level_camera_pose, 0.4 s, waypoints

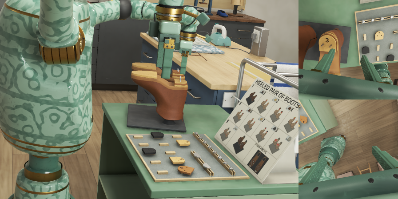R 63 270 1214, 0 100 0, 8 0 -100, 110. L 182 433 1959, -1 100 1, -10 1 -99, 63. Base. Camera 702, 3 28 96, 99 -10 0
R516567554500600500508500400110 L545608740499600501490501401063 B500500500

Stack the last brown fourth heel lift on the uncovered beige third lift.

R516568553 L547617704499600500482500402063
